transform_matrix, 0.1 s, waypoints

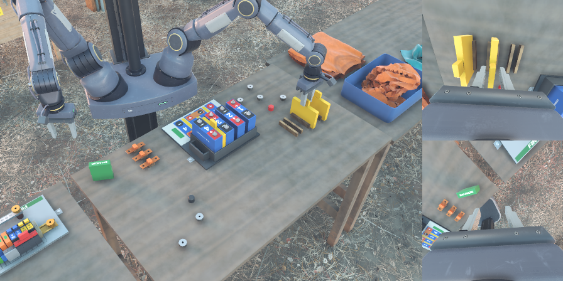R 372 -330 217, 0 0 -100, -34 -94 0, 57. L 408 606 112, 0 0 -100, 34 -94 0, 30. Base. Camera 1472 -210 1213, -65 24 -72, 35 94 0
right matrix: 0.940 -0.342 0.003 0.372 -0.342 -0.940 -0.004 -0.330 0.005 0.003 -1.000 0.217; gripper: 0.057
left matrix: 0.940 0.340 0.001 0.408 0.340 -0.940 0.003 0.606 0.002 -0.002 -1.000 0.112; gripper: 0.030
base: 0.000 0.000 0.000

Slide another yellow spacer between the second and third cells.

right matrix: 0.938 -0.347 -0.002 0.372 -0.347 -0.938 -0.006 -0.331 0.000 0.006 -1.000 0.217
left matrix: 0.941 0.338 -0.004 0.409 0.338 -0.941 -0.003 0.606 -0.005 0.002 -1.000 0.112; gripper: 0.000
base: 0.000 0.000 -0.001
